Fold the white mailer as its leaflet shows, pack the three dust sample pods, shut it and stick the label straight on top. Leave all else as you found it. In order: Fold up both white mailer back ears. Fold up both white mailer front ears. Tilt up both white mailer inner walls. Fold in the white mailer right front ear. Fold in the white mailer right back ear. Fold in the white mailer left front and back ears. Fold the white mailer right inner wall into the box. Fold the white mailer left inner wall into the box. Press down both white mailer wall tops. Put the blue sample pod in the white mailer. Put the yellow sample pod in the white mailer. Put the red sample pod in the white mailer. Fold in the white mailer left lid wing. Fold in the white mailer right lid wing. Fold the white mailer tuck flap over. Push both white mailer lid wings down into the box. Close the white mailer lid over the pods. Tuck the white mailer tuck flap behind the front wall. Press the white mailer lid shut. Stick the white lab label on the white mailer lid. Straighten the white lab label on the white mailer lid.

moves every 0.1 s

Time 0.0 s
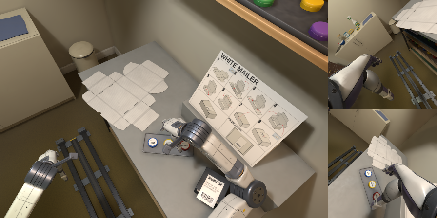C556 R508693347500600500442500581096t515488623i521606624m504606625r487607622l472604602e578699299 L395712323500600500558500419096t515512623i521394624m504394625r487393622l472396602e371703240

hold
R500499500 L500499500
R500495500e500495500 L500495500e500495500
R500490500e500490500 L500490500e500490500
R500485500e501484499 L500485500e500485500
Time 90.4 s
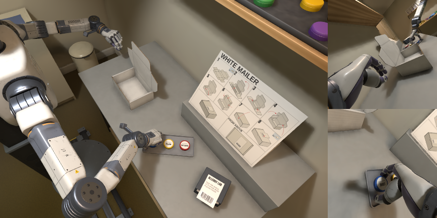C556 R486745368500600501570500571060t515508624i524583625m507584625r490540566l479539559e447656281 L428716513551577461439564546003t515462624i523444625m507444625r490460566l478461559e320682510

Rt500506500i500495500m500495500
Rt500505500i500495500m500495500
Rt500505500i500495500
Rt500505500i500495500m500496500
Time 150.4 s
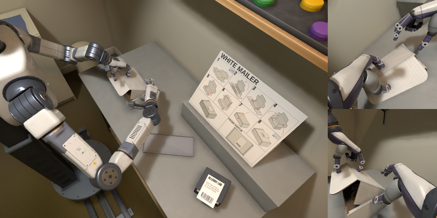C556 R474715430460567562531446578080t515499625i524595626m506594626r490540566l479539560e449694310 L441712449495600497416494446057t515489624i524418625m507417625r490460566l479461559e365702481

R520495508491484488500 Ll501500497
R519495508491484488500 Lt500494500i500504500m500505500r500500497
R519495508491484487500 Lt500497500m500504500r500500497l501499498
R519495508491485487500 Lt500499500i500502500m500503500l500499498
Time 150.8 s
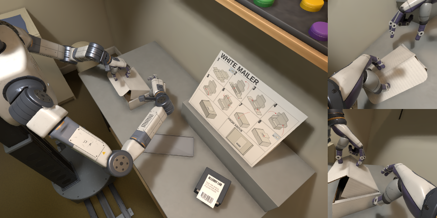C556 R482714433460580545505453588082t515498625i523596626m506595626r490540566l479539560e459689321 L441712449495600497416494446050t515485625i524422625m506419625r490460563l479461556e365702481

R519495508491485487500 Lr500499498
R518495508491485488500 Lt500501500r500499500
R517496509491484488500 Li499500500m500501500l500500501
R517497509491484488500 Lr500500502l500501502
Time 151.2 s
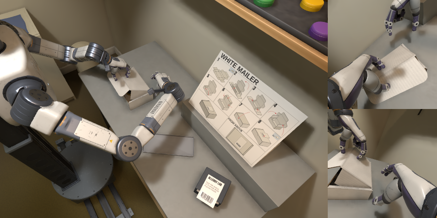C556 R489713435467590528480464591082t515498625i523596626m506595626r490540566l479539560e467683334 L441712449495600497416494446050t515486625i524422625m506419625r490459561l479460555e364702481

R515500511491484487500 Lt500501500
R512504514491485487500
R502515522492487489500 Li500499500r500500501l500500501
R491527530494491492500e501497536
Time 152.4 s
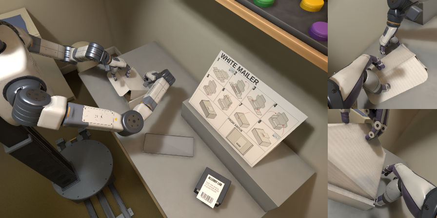C556 R478736455481598508453484587082t515498625i523596626m506595626r490540566l479539560e465686360 L441712449495600497416494446052t515487625i523421625m506419625r491460565l479461558e365703481

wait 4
R500499500
hold
hold
hold
L503503502503500496500
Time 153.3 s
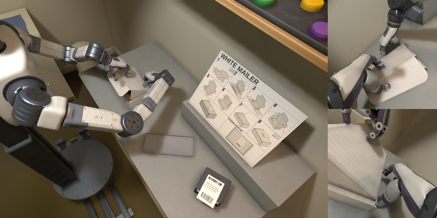C556 R477736455481598509453483587082t515498625i523596626m506595626r490540566l479539560e465686359 L441712449495600497416494446052t515487625i523421625m506419625r491460565l479461558e364703481

L506506504505500492500
L508509505506500490500t500501500i500497500m500498500r500500501l500500501
R500500500 L508511506505500492500
L507513505504500493500
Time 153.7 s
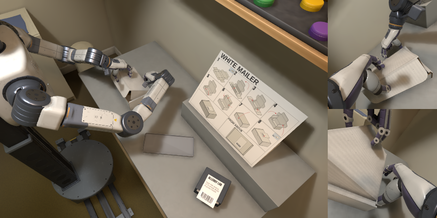C556 R477736455481598509453483587082t515498625i523596626m506595626r490540566l479539560e465686359 L444715451506600504416507446058t515492625i523418625m506418625r491460566l479461559e361703482

Ri501500500 L507514505503500495500
L504510503502500496500t500496500
Lt501494500
Lt501492500
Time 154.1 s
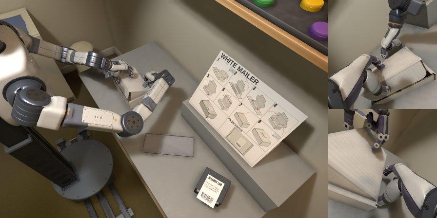C556 R477736455481598509453483587082t514498625i523595626m506595626r490540566l479539560e465686359 L445718452510599506417511446061t515494624i523418625m506418625r491460566l479461559e358705482

Ri502501499 Lt501491500
Rt501499499 Lt501490500
hold
Ri502501500 Lt501490500
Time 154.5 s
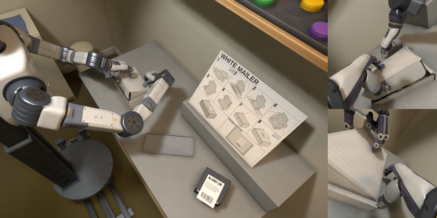C556 R478736455482598509453483587083t515498624i523596625m506595626r490540566l479539560e465686359 L446718452510599506417511446059t515492624i523418625m506418625r491460566l479461559e358705482

Ri503501500 L500505501503500496500t501490499
L498511499506500491500t501489499
L495515497508500488500
Rt501500501 L493515496507500488500t501491500
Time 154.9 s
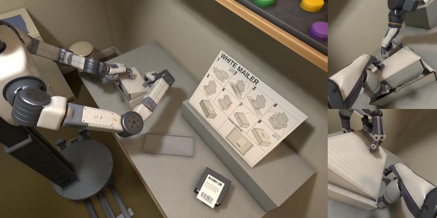C556 R478736455482598509453483587083t515497624i523596625m506595626r490540566l479539560e465686359 L444721451520597513418523447055t515488624i523418625m506418625r491460566l479461559e354706482

L494511497503500495500e488503502
L496506498497500505500
R503496501t501500500 L498504499492500513500
R509490504 L498505499490500516500t501494500
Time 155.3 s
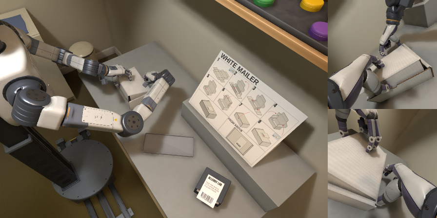C556 R478735455481598509453483587083t515497625i525596625m506595626r490540566l479539560e465686359 L443723450514599509417516447057t515487624i523417625m506414625r491460566l479461559e353707482

R515480500 L498507499490501516500t501494500i501501500m500505500
R518471491i499500501 L498508499491500515500t501495500i501502500
R519465481t499500500 L498510499492500514500t501497500m500508500
R518462478i498499500e513482481 L499511498493500512500i500501500m499508500
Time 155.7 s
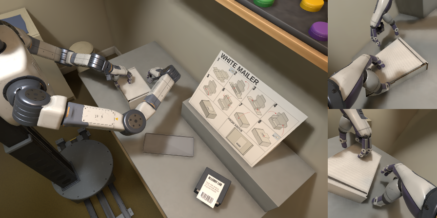C556 R485724451482598509453483587083t515497624i525597626m506595626r490540566l479539560e468681358 L441726449496600498416496446050t516483624i524418625m507418625r491460566l479461559e357706481

R514471482 L499509499495500508500t499504500
R507485491 L500506500t499505500i499500500
Lt499505500m500498500
Lm500497500
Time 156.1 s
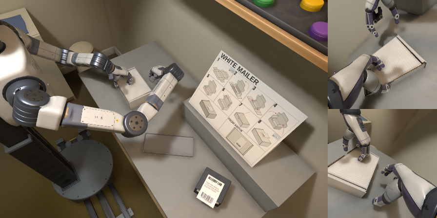C556 R487718448481598509453483587083t515497624i524596625m506595626r490540566l479539560e471678354 L441727449492600495416491446053t515488624i524418625m506421625r491460566l479461559e358706480

hold
Lt500501500m501497500
R501500500t500501500i500498500m500499500 Lt500498500i500501501m501500500
R505491492t500512500i500487500m500489500 L499493501t500495500i500505500m500504500
R512478480501501500500 L499474502500501502500e512491505
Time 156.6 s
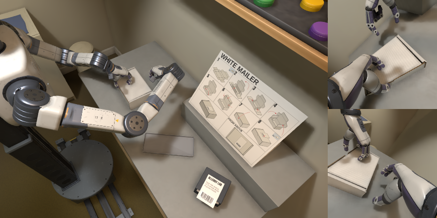C556 R488717446481598509453483587071t515503625i524588625m506590626r490540566l479539560e471677354 L441726449491599495416490446050t515486624i524420625m506421625r491460566l479461559e358706480

R514472468504505500500t500511500i500488500m500488500 L498463508500506500500t500495500i500505500m500505500e509487514
R510477461508509500500t500510500i500488500m500488500 L496466515500513497500t500496500i500505500m500505500e495486523
R502488461511513499500t500510500i500488500m500488500 L492481523500519495500t500496500m500505500e478488529
R497495466512514499500t500510500i500488500m500487500 L492489526499521495500t500496500i500505500m500505500
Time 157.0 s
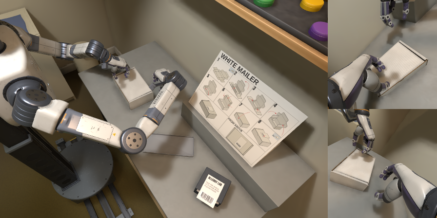C556 R492709433484596521464474590043t515516625i524573625m506575626r490540566l479539560e471677336 L439715455495600496408494462039t515481624i523426625m506427625r491460566l479461559e357702487

R493499471512515499500t500510500i500495500m500494500 L492494528499521495500t500496500i500505500m500505500
R493501473512515500500t500509500i500496500m500494500 L493496527499521494500t500496500i500505500m500505500
R494502472512515500500t500502499m500497499r500500499 L492497527500521494500t499496500i500505500m500505500
R494502471513514500500t501506498i500494499m500493498r500500498l500501498 L492496526500521494500t499496500i500505500m500505500
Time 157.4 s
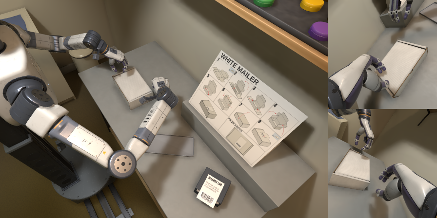C556 R490709423491592539481460590029t515524624i524568625m506568625r490540566l479539560e463679315 L437713465501600497401500489029t515476624i523432625m506433625r491460566l479461559e344697497

R493502472513514499500t500502500i500499500m500498500r499500500l500501500 L492496526500521494500t500496500i500505500m500505500
R493502473513515499500t500508499i500498499m500497499r500500499l500500499 L492496527499521494500t500495500i500505500m500505500
R493502473512515499500t500499500i500501500m500501500r500500501l501500501 L492497527499521495500t500495500i500505500m500505500
R493502473512515499500t500499500i500501500m501502500 L492497527500521495500t500495500i500505500m500505500
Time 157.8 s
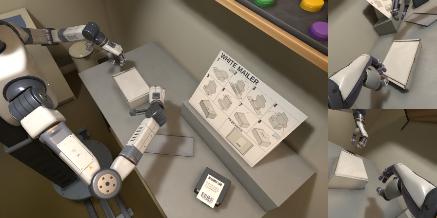C556 R488709413501584555498446584022t515528623i524566625m506565624r490540565l479539559e453678297 L434711475507600495402507517017t515471625i524438625m506439625r491460566l479461559e333690504

R493502472512514499500t500497501 L492497527500521495500t500495500i500505500m500505500
R493503473513514500500i500501501 L493496527500521494500t500495500i500505500m500504500
R493503474513514500500 L493496527499521494500t500495500i500504500
R492504474512515500500e447524483 L493496527499521494500i500501500m501500500
